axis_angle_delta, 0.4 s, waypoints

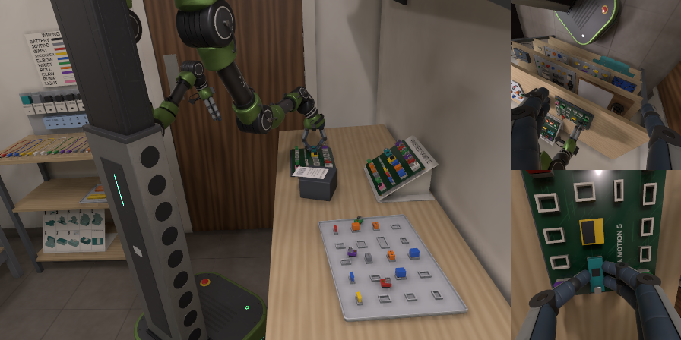R 638 -187 37, -5 2 -100, -58 81 5, 15, tips 0 -15 145, 12 16 146, -12 16 145. L 442 190 187, 0 -48 -88, 68 64 -36, 126, tips 0 75 145, 12 -74 147, -12 -74 147. Base. Camera -617 -991 679, 66 61 -44, 64 -76 -10

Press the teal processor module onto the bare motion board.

right position: -0.1 0.1 0.0; rotation: 0.77 0.45 -0.46 0.1; gripper: 2.1; thumb: 0.0 -0.3 0.0; index: 0.0 0.3 0.0; middle: 0.0 0.3 0.0
left position: 0.0 0.0 0.0
base: 0.0 0.0 0.0
